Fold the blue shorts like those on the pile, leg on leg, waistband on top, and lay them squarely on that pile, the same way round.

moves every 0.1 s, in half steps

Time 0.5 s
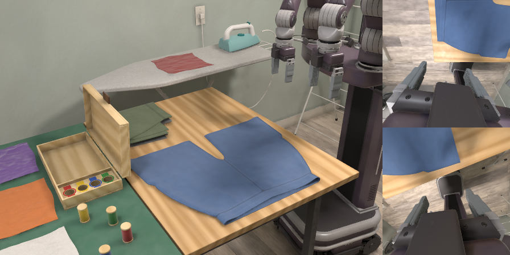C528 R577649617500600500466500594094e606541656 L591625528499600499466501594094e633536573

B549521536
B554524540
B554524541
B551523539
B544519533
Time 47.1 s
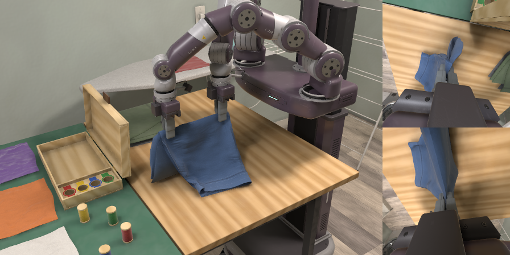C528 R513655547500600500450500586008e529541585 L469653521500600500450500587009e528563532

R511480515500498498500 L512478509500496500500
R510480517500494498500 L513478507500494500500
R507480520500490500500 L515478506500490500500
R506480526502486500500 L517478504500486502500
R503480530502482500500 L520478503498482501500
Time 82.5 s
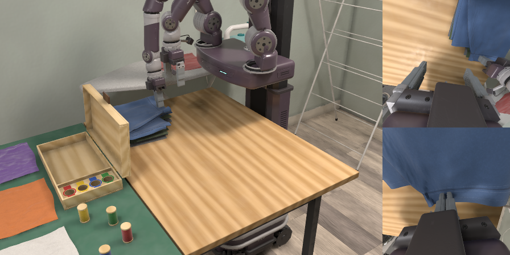C528 R452690649511598482451521585006e459565666 L471641605500600500450500586094e521536608

R502510500
R502508500
R500508500
R502510500
R502510500
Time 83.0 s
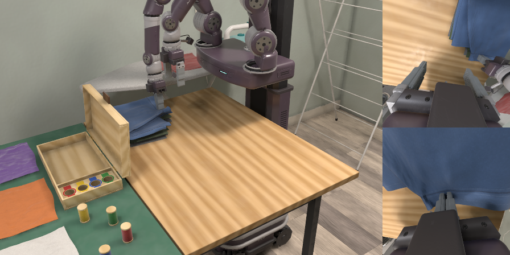C528 R452693649510598482451521585006e459568666 L471641605500600500450500586094e521536609

R502508500
R502496500
hold
hold
R502500500
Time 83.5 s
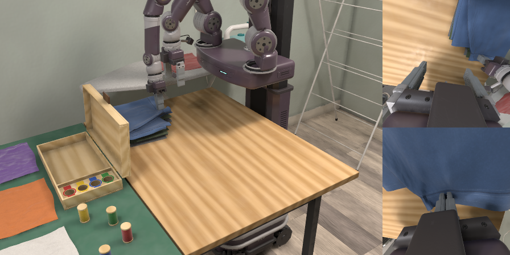C528 R451693649510598482451521585006e459568666 L471641605500600500450500586094e521536609

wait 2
R504500499500500500504
R505500495500500500511
R505498495
R505498495500500500508
R506498493
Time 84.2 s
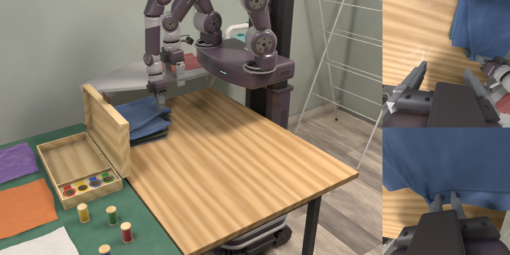C528 R452693648510598482451521585025e460568666 L471641605500600500450500586094e521536609

R506498491500500500509
R508496492
R508496494498500500510
R506498491
R506498491500500500509
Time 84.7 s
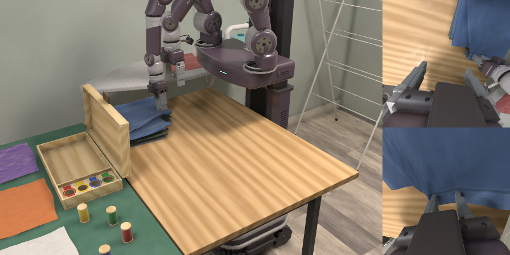C528 R454692645510598481451521584043e461568664 L471641605500600500450500586094e521536609

R506496491
R506496491500500500509
R507496489
R508498492500500500508
R508498492
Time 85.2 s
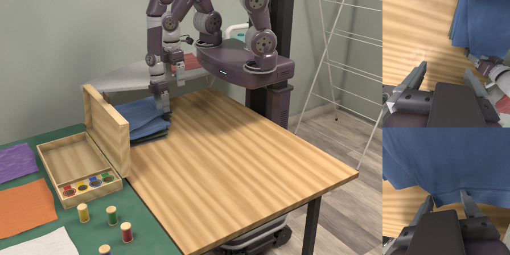C528 R455692643510598482451521585069e462567662 L471641605500600500450500586094e521536609

R506496491500500500507
R504496493
R505498495498500500504
R505498495
R505498495
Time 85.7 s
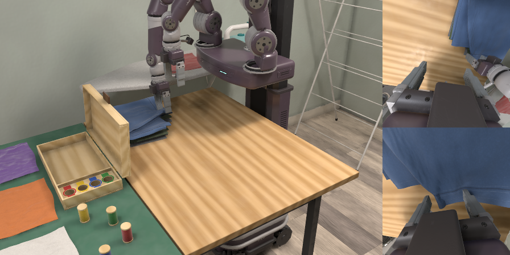C528 R456691641510598482451521585080e463567661 L471641605500600500450500586094e521536609

hold
R502498499
hold
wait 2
R501486502
R501472502
